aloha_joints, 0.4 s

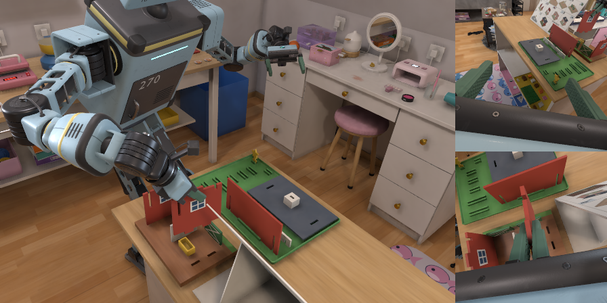R joints 117 61 -85 76 -58 71 -58, 605 -358 970, 23 59 -77, 93 -37 -1, 6. L joints 19 50 31 131 -82 62 -31, 443 320 1022, 65 -69 -31, -75 -66 -9, 110. Torso joints 387. Base. Camera 1041 -848 1551, -48 66 -57, 79 61 4
[0.331, 0.865, 0.539, 2.280, -1.438, 1.080, -0.549, 1.00, 2.039, 1.071, -1.489, 1.328, -1.020, 1.236, -1.012, 0.05, 0.387, 0.000, 0.000, 0.000]

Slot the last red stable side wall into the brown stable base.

[0.331, 0.865, 0.540, 2.281, -1.437, 1.080, -0.550, 1.00, 1.962, 0.937, -1.469, 1.060, -0.986, 1.320, -1.262, 0.00, 0.387, 0.000, 0.000, 0.000]
